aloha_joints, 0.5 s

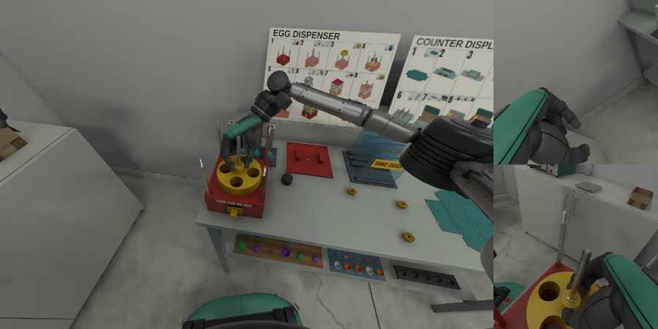R joints 82 32 -79 79 121 -78 -39, 459 -27 933, -43 4 -90, 3 100 3, 21, tips 15 28 124, 24 65 125, 6 63 125, -10 43 56, -22 42 51. L joints 52 100 -30 105 104 -66 -5, 454 441 1089, 0 0 -100, -97 25 0, 13, tips 15 -27 124, 15 -67 126, 6 -43 74, -10 -40 66, -21 -39 60. Torso joints 246. Base. Head -6 41. Camera 136 -9 1296, 66 -8 -75, -11 -99 1
[0.901, 1.744, -0.523, 1.838, 1.814, -1.146, -0.080, 0.14, 0.015, -0.027, 0.124, 0.015, -0.067, 0.126, 0.006, -0.043, 0.074, -0.010, -0.040, 0.066, -0.021, -0.039, 0.060, 1.435, 0.561, -1.375, 1.375, 2.108, -1.353, -0.683, 0.22, 0.015, 0.028, 0.124, 0.024, 0.065, 0.125, 0.006, 0.063, 0.125, -0.010, 0.043, 0.056, -0.022, 0.042, 0.051, 0.246, 0.000, 0.000, 0.000, -0.107, 0.723]

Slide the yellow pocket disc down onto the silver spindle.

[0.901, 1.744, -0.523, 1.837, 1.814, -1.146, -0.080, 0.14, 0.015, -0.027, 0.124, 0.015, -0.066, 0.126, 0.006, -0.043, 0.073, -0.010, -0.040, 0.066, -0.021, -0.039, 0.059, 1.435, 0.561, -1.375, 1.374, 2.108, -1.354, -0.683, 0.49, 0.015, 0.015, 0.124, 0.024, 0.078, 0.125, 0.006, 0.078, 0.125, -0.010, 0.042, 0.060, -0.022, 0.041, 0.054, 0.246, 0.000, 0.000, 0.000, -0.104, 0.722]
